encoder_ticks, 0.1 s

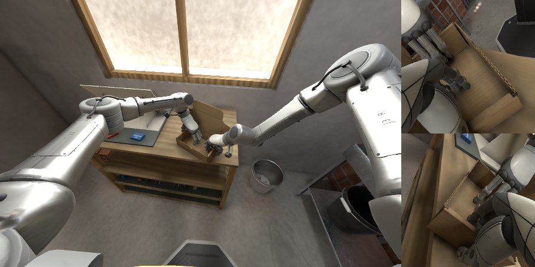R joints 99 39 -137 104 -17 -16 123, 582 -43 807, 7 -5 -100, 54 84 0, 28, tips 17 37 133, 25 82 135, 6 82 135, -11 81 131. L joints 75 33 -79 67 113 -72 -84, 684 107 807, 10 14 -99, 56 81 17, 92, tips 10 2 134, 25 -104 136, 6 -110 134, -11 -102 132. Torso joints 694. Base. Head 3 45. Camera 137 5 1395, 71 4 -71, 6 -100 0
3170,2492,491,3234,1852,1867,3448,28,17,37,133,25,82,135,6,82,135,-11,81,131,2904,2426,1148,2812,3334,1226,1092,92,10,2,134,25,-104,136,6,-110,134,-11,-102,132,694,0,0,2048,2086,2557

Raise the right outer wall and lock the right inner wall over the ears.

3171,2493,491,3234,1851,1868,3448,25,16,39,133,25,80,135,6,80,135,-11,80,131,2904,2423,1138,2814,3323,1231,1099,92,10,1,134,25,-103,136,6,-110,135,-11,-102,132,693,0,0,2048,2086,2557
